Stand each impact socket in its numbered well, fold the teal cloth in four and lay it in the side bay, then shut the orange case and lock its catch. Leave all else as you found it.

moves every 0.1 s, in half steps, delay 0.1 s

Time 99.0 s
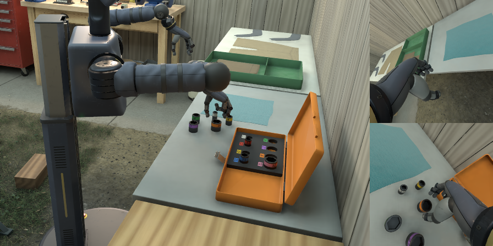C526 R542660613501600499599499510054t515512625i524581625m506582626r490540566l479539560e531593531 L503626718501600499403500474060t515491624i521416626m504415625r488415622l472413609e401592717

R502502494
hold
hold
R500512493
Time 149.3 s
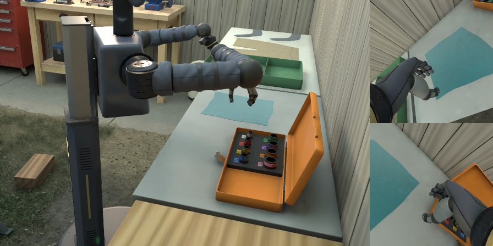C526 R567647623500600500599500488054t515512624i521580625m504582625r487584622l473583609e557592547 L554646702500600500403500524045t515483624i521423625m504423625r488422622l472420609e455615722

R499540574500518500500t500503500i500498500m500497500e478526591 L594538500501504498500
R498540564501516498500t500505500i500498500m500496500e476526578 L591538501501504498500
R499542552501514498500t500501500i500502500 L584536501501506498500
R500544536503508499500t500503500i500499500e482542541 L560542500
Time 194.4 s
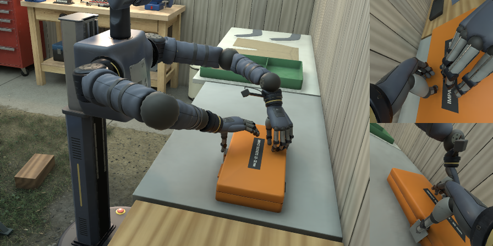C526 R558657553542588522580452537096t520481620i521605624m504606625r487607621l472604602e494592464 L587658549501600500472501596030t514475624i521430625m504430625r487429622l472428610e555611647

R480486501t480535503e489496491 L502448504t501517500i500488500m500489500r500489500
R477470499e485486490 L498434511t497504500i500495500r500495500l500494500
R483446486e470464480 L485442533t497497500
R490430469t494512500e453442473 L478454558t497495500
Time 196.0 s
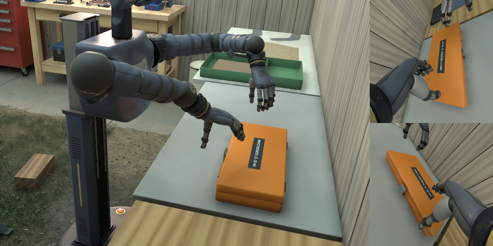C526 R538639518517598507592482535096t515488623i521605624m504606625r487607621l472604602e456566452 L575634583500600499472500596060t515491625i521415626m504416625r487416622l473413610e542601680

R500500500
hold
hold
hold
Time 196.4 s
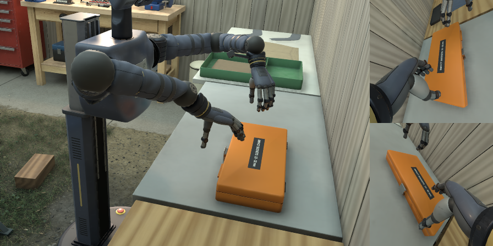C526 R538639519516598506592482536096t515488623i521605624m504606625r487607621l472604602e457565452 L575634583500600499472500596060t515491625i521415626m504416625r487416622l473413610e542601679

hold
hold
hold
hold
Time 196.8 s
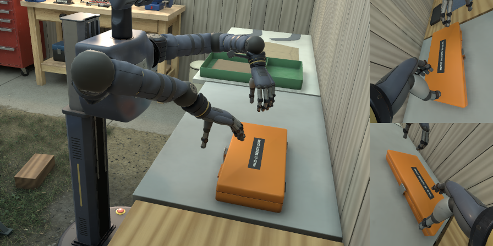C526 R538639519516598506592482536096t515488623i521605624m504606625r487607621l472604602e457565452 L575634583500600500472500596060t515491625i521415626m504416625r487416622l473413610e542601679

hold
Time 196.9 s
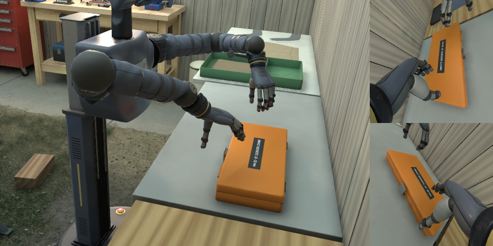C526 R538639519516598506592482535096t515488623i521605624m504606625r487607621l472604602e457565452 L575634583500600500472500596060t515491625i521415626m504416625r487416622l473413610e542601679

hold
hold
hold
hold
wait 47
done
